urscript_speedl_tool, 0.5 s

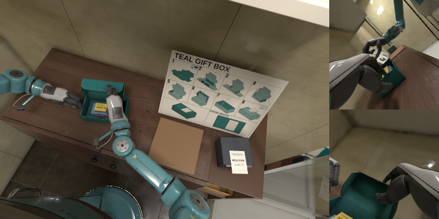R -160 660 367, -36 54 76, 5 -81 59, 21, tips 15 24 124, 14 77 123, 7 44 74. L -301 742 353, 51 86 -6, -85 52 12, 13, tips 15 -27 125, 15 -66 126, 7 -43 74. Base. Camera 797, 8 90 43, 100 -8 0

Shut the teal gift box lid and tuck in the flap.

speedl(in_tool([0.058, 0.051, -0.036, 0.36, -0.04, 0.18]), a=5) # right
rq_move(209) # right
set_thumb([0.000, 0.000, 0.000]) # right
set_index([0.001, -0.008, 0.002]) # right
set_middle([0.000, 0.000, 0.000]) # right
speedl(in_tool([0.000, 0.000, 0.000, 0.00, 0.00, 0.00]), a=5) # left
rq_move(255) # left
set_thumb([0.000, 0.000, 0.000]) # left
set_index([0.000, 0.000, 0.000]) # left
set_middle([0.000, 0.000, 0.000]) # left
set_base([0.000, 0.000, 0.000])
